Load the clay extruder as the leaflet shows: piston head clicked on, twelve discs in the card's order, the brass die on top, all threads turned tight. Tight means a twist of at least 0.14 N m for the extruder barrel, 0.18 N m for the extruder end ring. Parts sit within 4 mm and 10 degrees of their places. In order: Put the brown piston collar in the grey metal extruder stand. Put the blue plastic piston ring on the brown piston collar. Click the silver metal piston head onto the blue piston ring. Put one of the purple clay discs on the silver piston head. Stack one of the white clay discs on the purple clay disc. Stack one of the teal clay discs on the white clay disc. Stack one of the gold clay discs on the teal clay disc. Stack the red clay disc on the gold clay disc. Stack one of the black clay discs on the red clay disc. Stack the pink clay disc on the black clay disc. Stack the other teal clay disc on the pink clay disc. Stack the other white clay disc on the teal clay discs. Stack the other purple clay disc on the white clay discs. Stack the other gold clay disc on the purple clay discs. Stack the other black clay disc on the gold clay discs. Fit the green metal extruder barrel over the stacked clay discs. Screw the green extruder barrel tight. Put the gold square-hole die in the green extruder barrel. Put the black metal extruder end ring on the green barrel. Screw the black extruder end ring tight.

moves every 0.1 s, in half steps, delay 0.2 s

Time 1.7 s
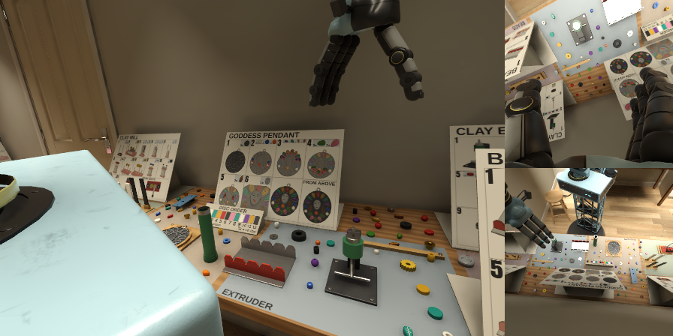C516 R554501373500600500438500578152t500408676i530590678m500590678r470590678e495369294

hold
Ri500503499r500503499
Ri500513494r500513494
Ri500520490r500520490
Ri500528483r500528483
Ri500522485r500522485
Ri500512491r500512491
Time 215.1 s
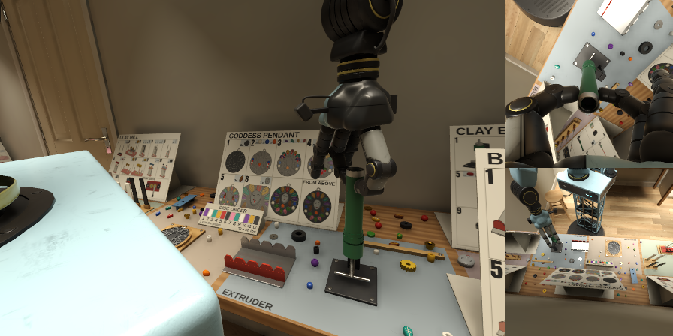C516 R541540347500600500499500600024t500475657i530606671m500522660r470602673e483375319

R500500497500606500500i500499501
R500500497500606500500i500498501r500498501e466516541
R500500497501604502500
R500500497501604502500i500501499e465520542
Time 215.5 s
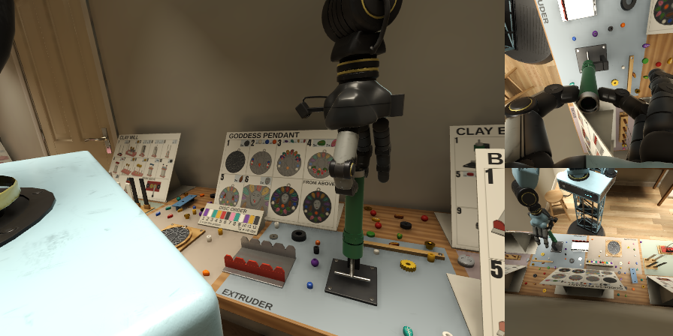C516 R541540347500600500575500566024t500475657i530602674m500522660r470596676e475378328

R500500497500604500500i500500499
R499500498500604500500i500499500
R497500497500602500500i500497501
R497500497500602500500i500495502e462532548
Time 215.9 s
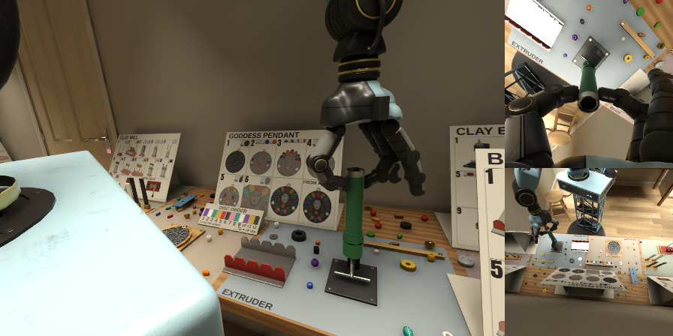C516 R541540347500600500600500506024t500474657i530600674m500522660r470595676e469381335

R499500498498600501500
R499500498500600500500e461538550
R497500497500598500500
R496500498500596500500e463540543
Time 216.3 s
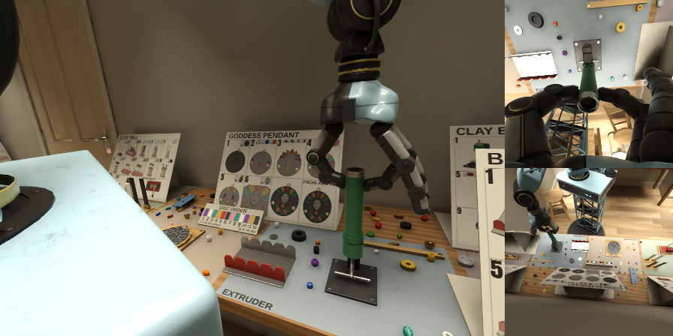C516 R542540347500600500577500437024t500474657i530596676m500522660r470595676e461388345

R497500500501596502500
R497498500500596500500e465544542
R497500500500584500500
R498500501500548500500
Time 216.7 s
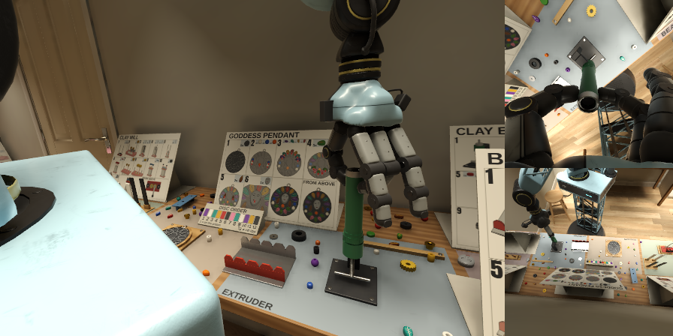C516 R542540347500600500517500401024t500474657i530595676m500522660r470595676e454396354

hold
R497498500500500500500
hold
hold
